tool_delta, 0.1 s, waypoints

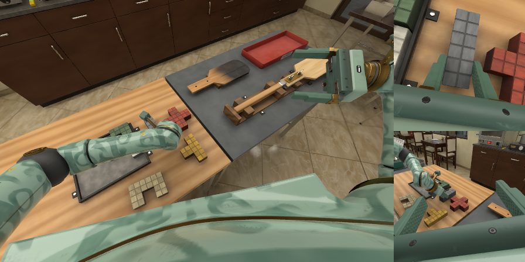R 252 238 305, -97 12 22, 19 -27 95, 110. L -167 536 311, -38 77 51, 80 1 60, 40. Base. Camera 576, 0 86 51, 100 0 0

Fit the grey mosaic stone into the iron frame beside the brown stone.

R500500500 L533494466501500499485 B500500500
